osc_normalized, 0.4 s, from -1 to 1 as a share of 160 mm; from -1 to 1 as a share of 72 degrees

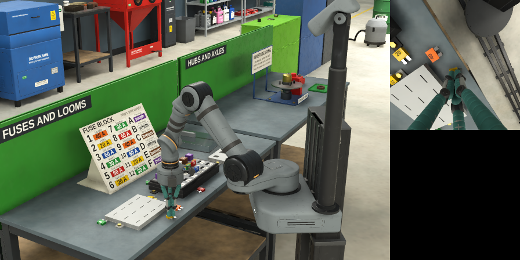R 443 -149 840, 0 0 -100, -91 41 0, 2. Base. Camera 426 1730 1875, -4 -94 -35, -100 4 0

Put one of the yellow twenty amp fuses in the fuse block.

[0.005, 0.006, -0.013, 0.007, 0.005, -0.184, 1.00, 0.000, 0.000, 0.000]
